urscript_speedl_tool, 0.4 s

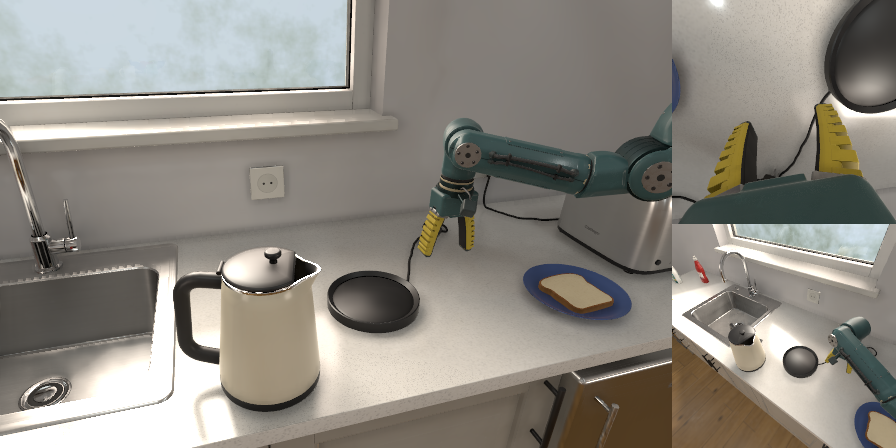R 234 456 820, -2 100 1, -95 -1 -32, 73. Base. Camera 1447, 1 44 90, 100 -2 0

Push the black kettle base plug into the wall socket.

speedl(in_tool([-0.105, -0.049, 0.007, -0.39, -0.31, -0.83]), a=5)
rq_move(78)
set_base([0.000, 0.000, 0.000])
